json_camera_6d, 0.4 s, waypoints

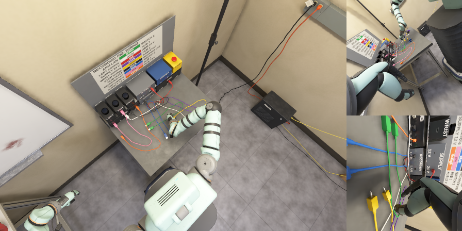R 3 10 1332, 39 -16 90, -73 -66 20, 13, tips 13 21 104, 13 57 105, 5 36 62. L -513 429 950, -6 34 94, -53 78 -32, 13, tips 13 -22 104, 13 -57 105, 5 -37 62. Base. Camera 1304, 6 -34 -94
{"right": {"position": [0.003, 0.010, 1.332], "rotation": [-0.564, 0.735, 0.377, -0.726, -0.658, 0.197], "gripper": 0.013, "thumb": [0.013, 0.021, 0.104], "index": [0.013, 0.057, 0.105], "middle": [0.005, 0.036, 0.062]}, "left": {"position": [-0.513, 0.429, 0.950], "rotation": [0.846, 0.516, -0.139, -0.531, 0.785, -0.320], "gripper": 0.013, "thumb": [0.013, -0.022, 0.104], "index": [0.013, -0.057, 0.105], "middle": [0.005, -0.037, 0.062]}, "base": [0.000, 0.000, 0.000]}

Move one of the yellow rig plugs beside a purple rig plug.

{"right": {"position": [0.000, 0.024, 1.369], "rotation": [-0.575, 0.736, 0.357, -0.722, -0.662, 0.201], "gripper": 0.013, "thumb": [0.013, 0.021, 0.105], "index": [0.013, 0.057, 0.105], "middle": [0.005, 0.036, 0.063]}, "left": {"position": [-0.513, 0.429, 0.950], "rotation": [0.845, 0.516, -0.139, -0.531, 0.785, -0.320], "gripper": 0.013, "thumb": [0.012, -0.022, 0.104], "index": [0.012, -0.057, 0.105], "middle": [0.005, -0.037, 0.062]}, "base": [0.000, 0.000, 0.000]}
